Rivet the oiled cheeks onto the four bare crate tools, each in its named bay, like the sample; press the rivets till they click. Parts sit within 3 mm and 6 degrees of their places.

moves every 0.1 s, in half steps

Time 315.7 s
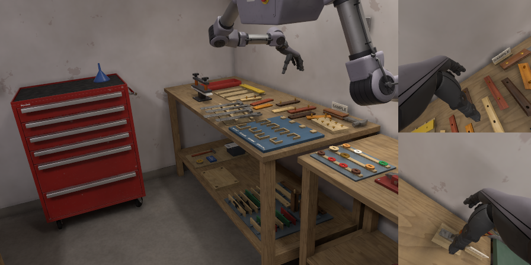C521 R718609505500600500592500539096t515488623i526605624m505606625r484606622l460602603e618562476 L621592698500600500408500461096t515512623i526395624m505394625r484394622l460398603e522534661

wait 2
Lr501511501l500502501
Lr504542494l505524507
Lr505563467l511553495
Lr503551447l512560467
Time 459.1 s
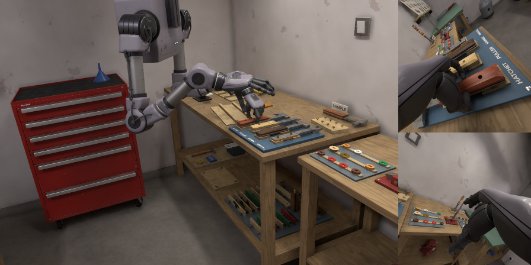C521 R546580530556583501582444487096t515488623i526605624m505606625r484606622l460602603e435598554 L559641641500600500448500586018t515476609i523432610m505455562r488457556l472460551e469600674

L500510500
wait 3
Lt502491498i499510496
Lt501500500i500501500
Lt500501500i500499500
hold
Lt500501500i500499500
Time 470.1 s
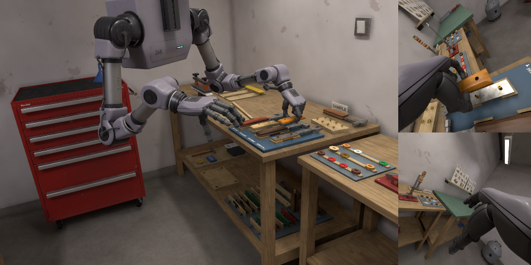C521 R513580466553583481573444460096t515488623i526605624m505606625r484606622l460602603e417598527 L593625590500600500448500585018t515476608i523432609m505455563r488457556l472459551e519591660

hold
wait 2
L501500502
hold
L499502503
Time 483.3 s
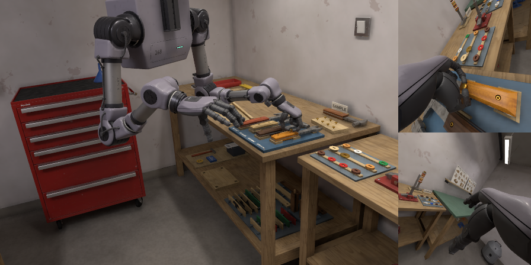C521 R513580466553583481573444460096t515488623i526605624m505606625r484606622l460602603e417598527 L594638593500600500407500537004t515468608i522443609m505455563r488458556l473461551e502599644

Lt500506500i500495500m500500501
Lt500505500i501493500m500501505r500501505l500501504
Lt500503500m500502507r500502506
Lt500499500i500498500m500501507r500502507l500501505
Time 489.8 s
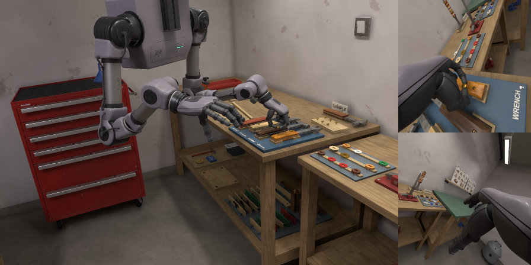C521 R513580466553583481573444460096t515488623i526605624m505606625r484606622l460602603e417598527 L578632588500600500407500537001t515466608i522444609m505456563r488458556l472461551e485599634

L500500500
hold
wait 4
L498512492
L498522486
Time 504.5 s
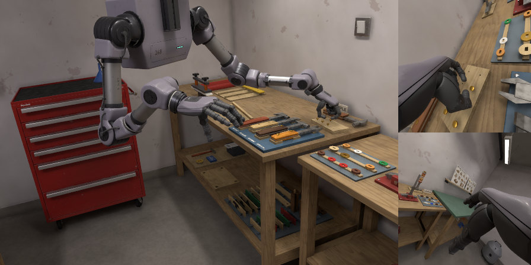C521 R513580466553583481573444460096t515488623i526605624m505606625r484606622l460602603e417598527 L643637620500600500407500537010t515471608i522436609m505457574r489460566l473463559e543582652

hold
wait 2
L501510497
L502522495
L501526493
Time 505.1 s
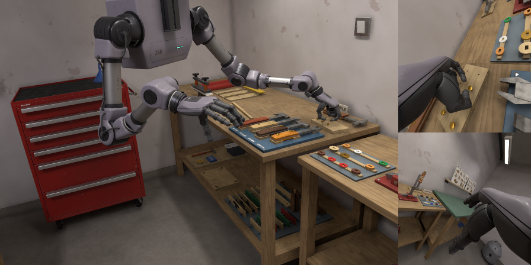C521 R513580466553583481573444460096t515488623i526605624m505606625r484606622l460602603e417598527 L644640619500600500407500537010t515471608i522436609m505457574r489460566l473463559e544582651

L500526496
L499524498
L500522500
L500514500
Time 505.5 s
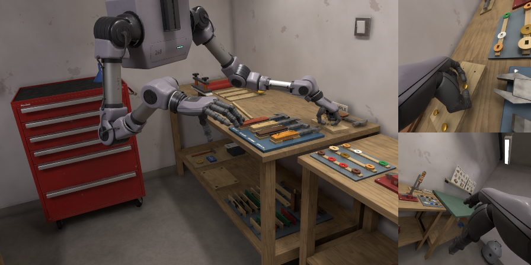C521 R513580466553583481573444460096t515488623i526605624m505606625r484606622l460602603e417598527 L644645619500600500407500537010t515471608i522436609m505457574r489460566l473463559e544583648

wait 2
Lt500498500i500501500
Lt500495500i500505500
hold
Li500505500
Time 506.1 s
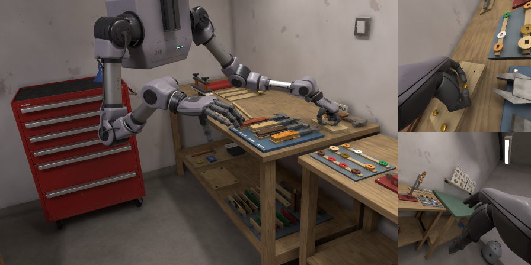C521 R513580466553583481573444460096t515488623i526605624m505606625r484606622l460602603e417598527 L644645619500600500407500537004t516468608i522440609m505457574r489460566l473463559e544583647

Lt500498500i500504500
Lt500498500
Lt500500499i500501499r500500499
Lt501498498i500503497m500500497r500500497l500500498
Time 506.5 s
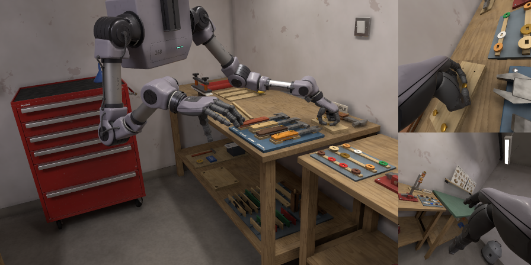C521 R513580466553583481573444460096t515488623i526605624m505606625r484606622l460602603e417598527 L644645618500600500407500537002t515467608i522442610m505457574r489460566l473463559e544583647

L500498500t501497498
L500488500t501495498i500505498m500500497r500500497l500500497
L500472500i500504499m500500497r500500497
L496450500m500500497l500500498
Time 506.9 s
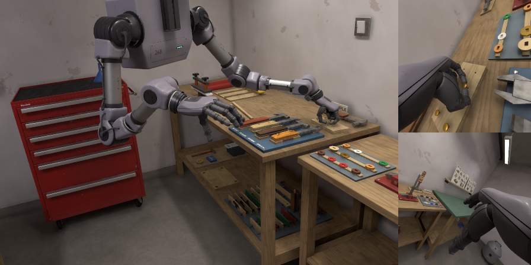C521 R513580466553583481573444460096t515488623i526605624m505606625r484606622l460602603e417598527 L643642618500600500407500537001t516466607i522443609m505457571r489460562l473463556e543583649

L483432497i500504499m500500497r500500497l500500498
L454438491m500500497l500500498
L423456485m500500497r500499497l500499498
L400480480
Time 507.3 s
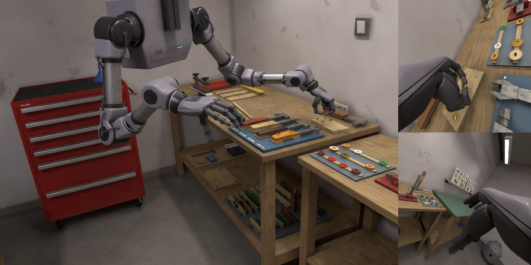C521 R513580466553583482573444460096t515488623i526605624m505606625r484606622l460602603e417598527 L635630617501600500407500537001t515466608i522443609m505457567r488459559l473462554e537583659

L396492480i500505498m500500497r500499497l500499498
L398500479
L395500478
L393502479m500499499r500499499l500499499
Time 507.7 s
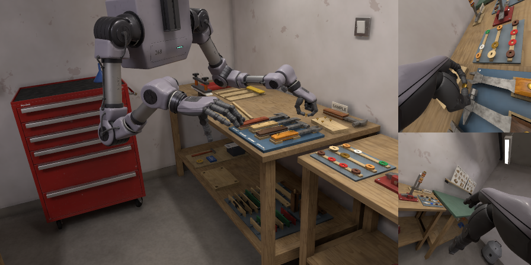C521 R513580466553583482573444460096t515488623i526605624m505606625r484606622l460602603e417598527 L613629613501600500407501537001t515466608i522444610m505457564r488458556l473461552e523586668

L398502479
L395502478
L397502478
L395502478
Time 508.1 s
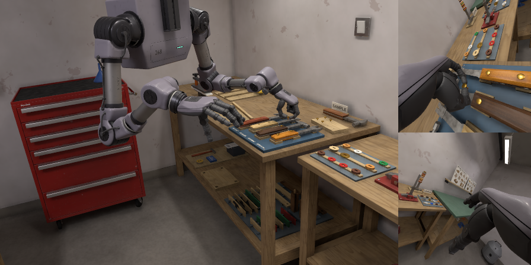C521 R513580466553583481573444460096t515488623i526605624m505606625r484606622l460602603e417598527 L591629608501600500407501537002t515466608i522444610m505456563r488457556l472460551e505590668

L396502480
L398504479
L405508481
L424514485
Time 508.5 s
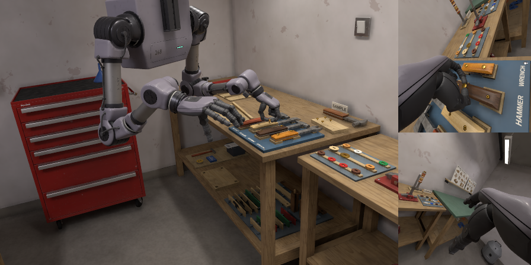C521 R513580466553583481573444460096t515488623i526605624m505606625r484606622l460602603e417598527 L570630604501600500407501537002t515466608i522444610m505456563r488457556l472460551e480594658

L449518491
L476514496
hold
hold
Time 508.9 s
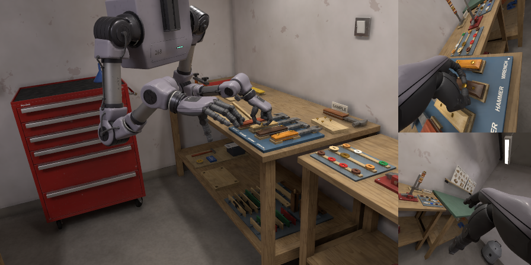C521 R513580466553583481573444460096t515488623i526605624m505606625r484606622l460602603e417598527 L563632603500600500407500537002t515466608i522444610m505456563r488457556l472460551e471593652

hold
hold
hold
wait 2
L500510491
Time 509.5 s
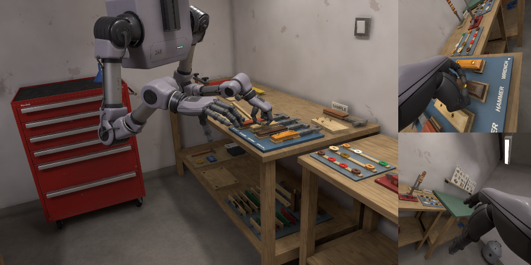C521 R513580466553583481573444460096t515488623i526605624m505606625r484606622l460602603e417598527 L563632603500600500407500537002t515466608i522444610m505456563r488457556l472460551e471593653

L500520485
L499522487
L500518496
L501512502
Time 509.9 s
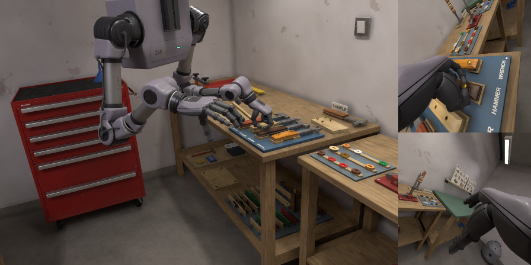C521 R513580466553583481573444460096t515488623i526605624m505606625r484606622l460602603e417598527 L563636601500600500407500537002t515466608i522444610m505456563r488457556l472460551e470594649

L500510500
hold
hold
hold
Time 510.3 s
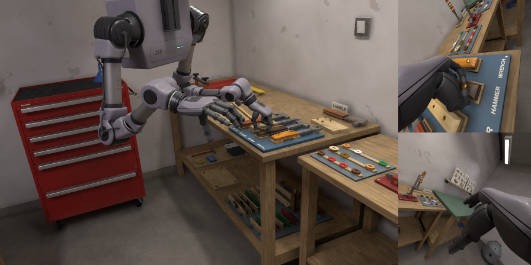C521 R513580466553583481573444460096t515488623i526605624m505606625r484606622l460602603e417598527 L563637601500600500407500537002t515466608i522444610m505456563r488457556l472460551e470594649

L500502500
L498506501
hold
hold
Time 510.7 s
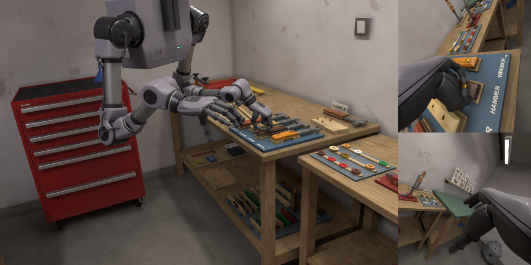C521 R513580466553583481573444460096t515488623i526605624m505606625r484606622l460602603e417598527 L563638601500600500407500537002t515466608i522444610m505456563r488457556l472460551e470593649

hold
Lt500498500i500503499
Lt500499500i500501500
Lt500501500i500499500
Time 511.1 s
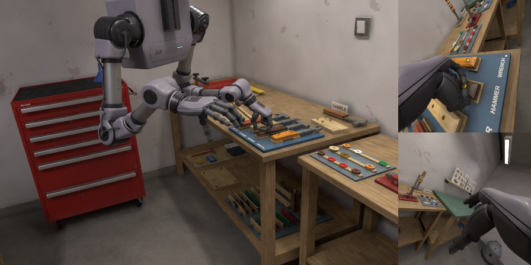C521 R513580466553583481573444460096t515488623i526605624m505606625r484606622l460602603e417598527 L563638601500600500407500537002t515467608i522444610m505456563r488457556l472460551e470593649

hold
Lt500501499i500499499
Lt500501500i500499500
Lt500505500i500494500m500500501r500500501
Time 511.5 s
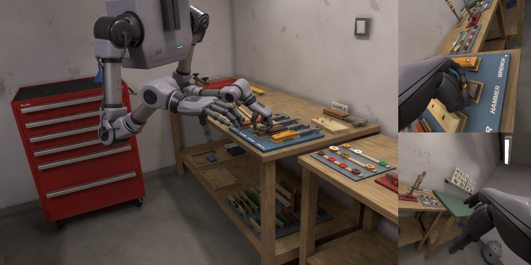C521 R513580466553583481573444460096t515488623i526605624m505606625r484606622l460602603e417598527 L563638601500600500407500537005t515468608i522442610m505456563r488457556l472460551e470593649

Li501493500m500501505r500502505l500501504
Lt500503500i500495500m500502507r500501505l501502505
Lt501500500m500501507r500501505l501502505
L505490502m500500506r500501505l500501504
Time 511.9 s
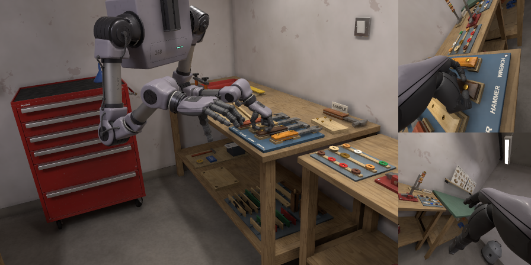C521 R513580466553583481573444460096t515488623i526605624m505606625r484606622l460602603e417598527 L563638601500600500407500537011t515472608i522436610m505457570r488459561l473462556e470593649

L513472505t500499500m500499504r500501505l500500503
L537466513
L569474525
L593486534
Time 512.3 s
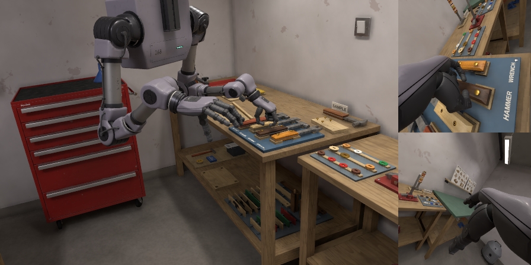C521 R513580466553583481573444460096t515488623i526605624m505606625r484606622l460602603e417598527 L570633604500600500407500537010t515471608i522436610m505456574r489460565l473462559e480594657

L601494537
L601498537
L598500536
L601500537
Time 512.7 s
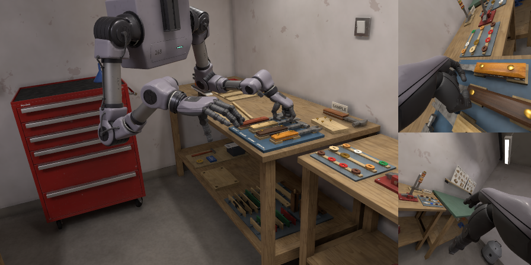C521 R513580466553583481573444460096t515488623i526605624m505606625r484606622l460602603e417598527 L591632611500600500407500537010t515471608i522436610m505456574r489460566l473462559e505588672

L599500537
L597498537
L598498536
L600500535
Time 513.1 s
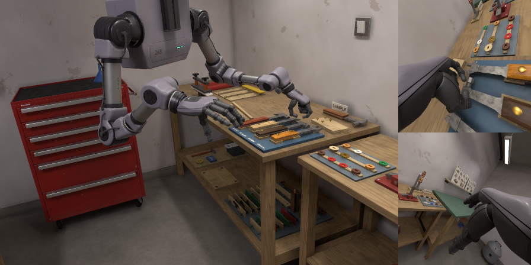C521 R513580466553583481573444460096t515488623i526605624m505606625r484606622l460602603e417598527 L613632619500600500407500537010t515471608i522436610m505456574r489460566l473462559e523582675

L598500536
L598500536
L599500537
L598502536
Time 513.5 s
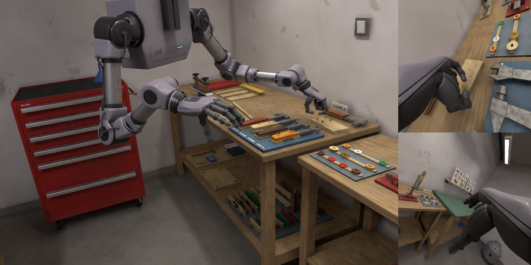C521 R513580466553583481573444460096t515488623i526605624m505606625r484606622l460602603e417598527 L633632627499600500407500537010t515471608i522436610m505456574r489460566l473462559e537579669

L596508535
L582518528
L555526518
L527526510
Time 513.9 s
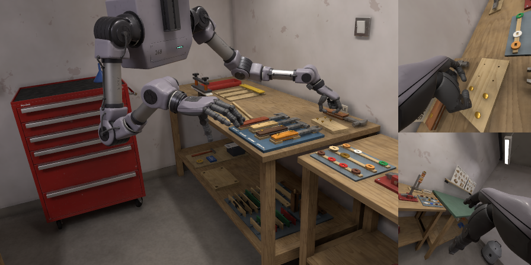C521 R513580466553583481573444460096t515488623i526605624m505606625r484606622l460602603e417598527 L650635633500600499407500537010t515471608i522436610m505456574r489460566l473462559e549576657

L508518503
L502506499
hold
hold
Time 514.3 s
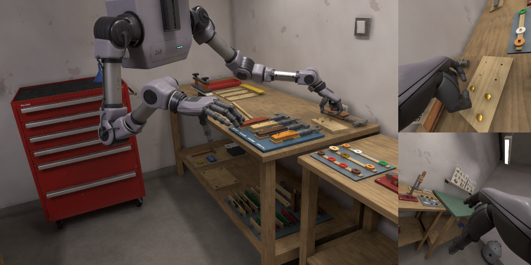C521 R513580466553583481573444460096t515488623i526605624m505606625r484606622l460602603e417598527 L651637633500600500407500537010t515471608i522436610m505456574r489460566l473462559e550576655

hold
hold
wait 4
L501510497
L499520494
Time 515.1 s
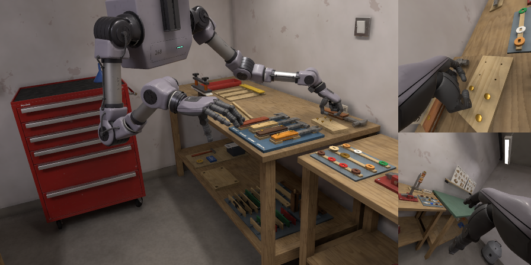C521 R513580466553583481573444460096t515488623i526605624m505606625r484606622l460602603e417598527 L651639633500600500407500537010t515471608i522436610m505456574r489460566l473462559e550576654

L499526494
L500526496
L502524499
L500520500
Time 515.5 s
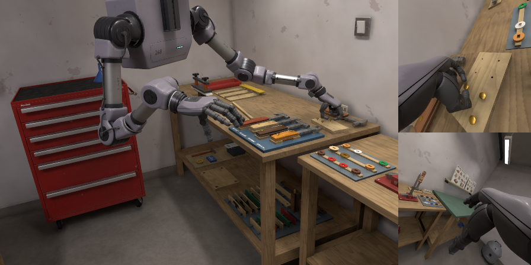C521 R513580466553583481573444460096t515488623i526605624m505606625r484606622l460602603e417598527 L652644632500600500407500537010t515471608i522436610m505456574r489460566l473462559e551577650

L500514500
hold
hold
hold
Lt500497500i499504500
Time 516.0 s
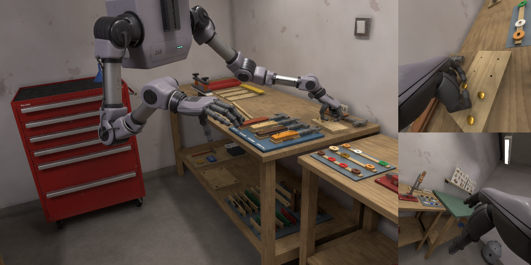C521 R513580466553583481573444460096t515488623i526605624m505606625r484606622l460602603e417598527 L651645632500600500407500537010t515471608i522436610m505456574r489460566l473462559e551577649

Lt500496500i499505500
Li499505500
Lt500497501i499505500
Lt500498500
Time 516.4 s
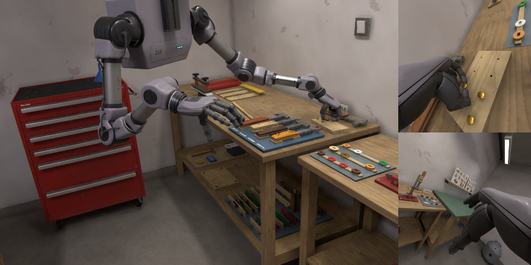C521 R513580466553583481573444460096t515488623i526605624m505606625r484606622l460602603e417598527 L651645632500600500407500537003t515467609i522442610m505456574r489460566l473462559e551577649

Lt500497500
Lt501500499i500502499
Lt501498498i500504497m500500497r500500498l500500498
L500492500t501497498i500505497r500500497
